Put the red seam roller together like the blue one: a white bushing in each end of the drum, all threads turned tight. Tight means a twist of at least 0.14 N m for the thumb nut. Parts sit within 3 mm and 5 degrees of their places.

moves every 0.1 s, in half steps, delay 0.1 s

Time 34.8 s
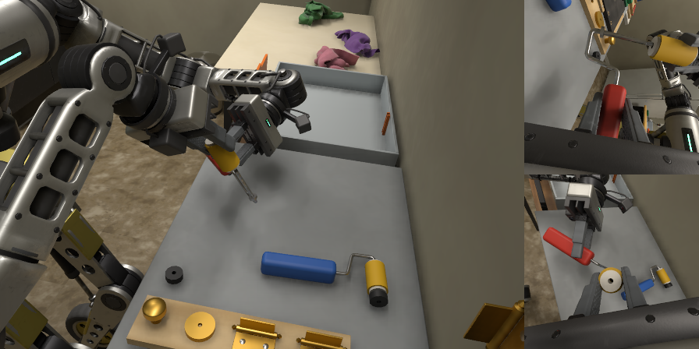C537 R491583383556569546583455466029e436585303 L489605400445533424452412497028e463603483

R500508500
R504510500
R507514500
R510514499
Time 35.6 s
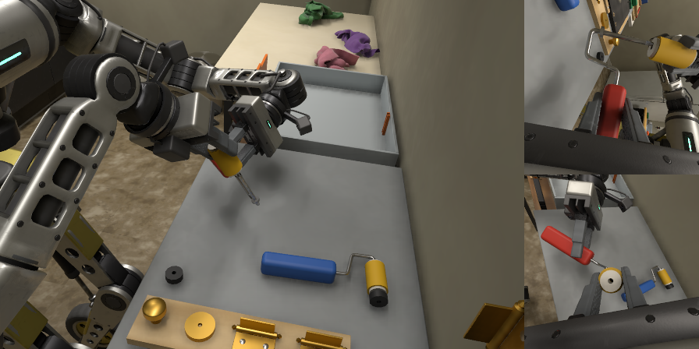C537 R492585383556568547583455467029e435587303 L490606401446535424453412492028e463602484

hold
R494496499e502502504
R485482498
R488484500
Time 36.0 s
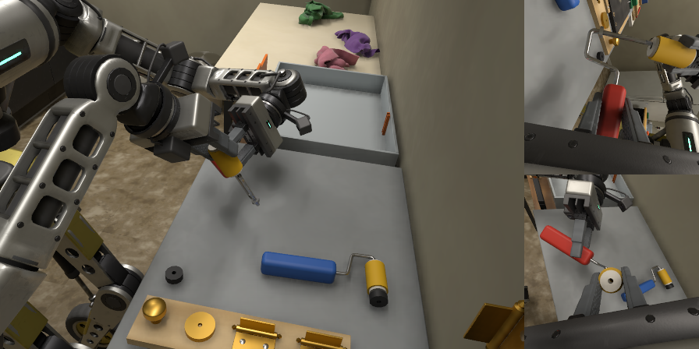C537 R492585383556568547583455466029e435587303 L490605400445535424453412493028e463602483

hold
R499502502
R499504502
R501504498
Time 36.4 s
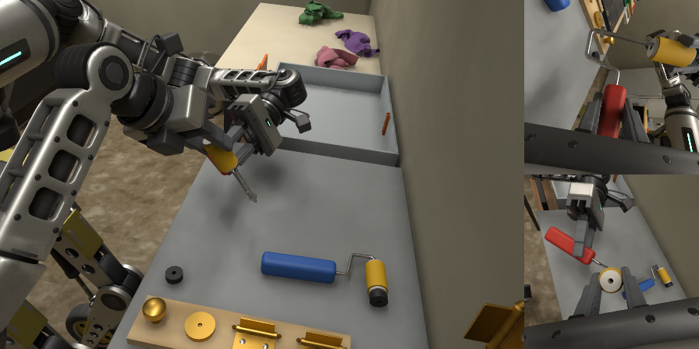C537 R491583383556569546583455466029e436586303 L489604400444533424452412497028e463603483

R505502496
R505500499
R503500506
R500504504
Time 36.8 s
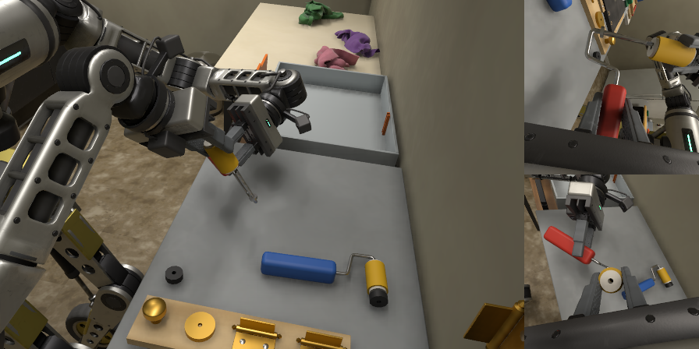C537 R491583382556569546583456466029e435586303 L489605400445533424452412496028e463603483

R498506496
R501504494
R507500500
R508504502
